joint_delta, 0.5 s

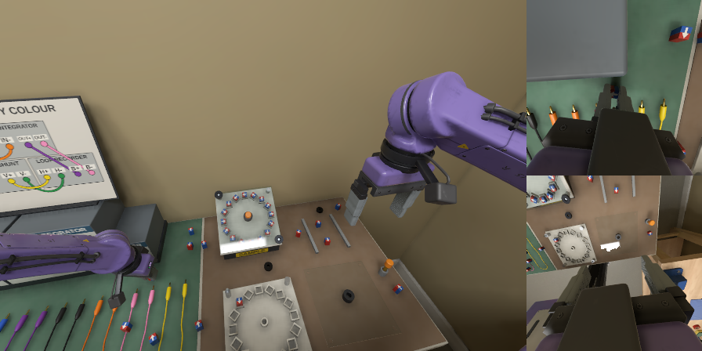R joints 150 72 64 121 -5 -139 103, 360 -290 341, 0 0 -100, 0 -100 0, 94. L joints 133 31 15 111 -64 -31 45, 503 260 29, 22 -5 -97, -24 -97 0, 15. Torso joints 783. Base. Camera 135 -17 651, 77 -16 -62, -20 -98 0

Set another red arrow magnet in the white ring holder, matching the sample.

R499501500501498501499500 L491426587501535466527485 T501 B500500500
